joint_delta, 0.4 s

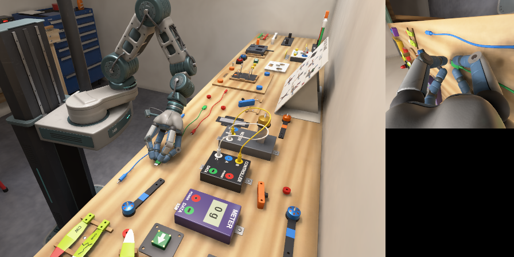R joints -58 60 30 131 50 17 -55, 397 -116 27, -11 -72 -68, 78 37 -51, 23, tips 0 -20 158, 22 0 157, 0 22 157, -22 0 157. Torso joints 577. Base. Camera 677 -719 570, -22 81 -55, 96 26 1

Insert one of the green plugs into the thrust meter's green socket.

R502498508500500494498481t500506497i493500497m500492497r508500497 B500500500
